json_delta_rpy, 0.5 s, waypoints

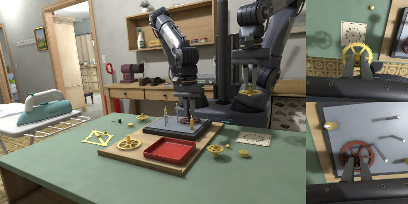R 405 -23 67, 0 0 -100, -1 -100 0, 11. L 396 195 180, 0 0 -100, 0 -100 0, 11. Base. Camera 1162 298 311, -82 -53 -22, -53 85 -8

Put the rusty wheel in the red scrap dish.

{"right": {"position": {"x": 8.8, "y": 1.2, "z": 93.1}, "rotation": {"roll": 0.1, "pitch": 0.0, "yaw": 0.0}, "grip": 0.00}, "left": {"position": {"x": 0.0, "y": 0.0, "z": 0.3}, "rotation": {"roll": 0.1, "pitch": 0.0, "yaw": 0.0}, "grip": 0.00}, "base": {"forward": -0.1, "left": 0.2, "turn_left": 0.0}}
